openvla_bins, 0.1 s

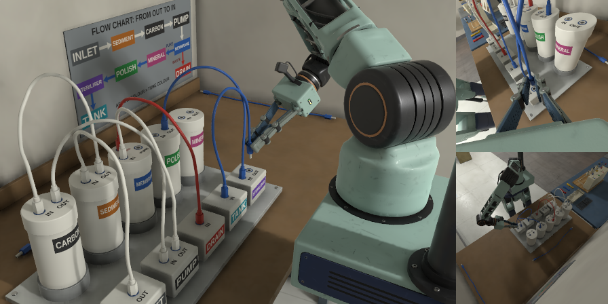R 65 -26 1087, -66 74 -13, -58 -40 71, 14. Base. Camera 626, 1 -88 -48

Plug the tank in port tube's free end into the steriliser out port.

128 133 129 127 130 130 0 128 128 128
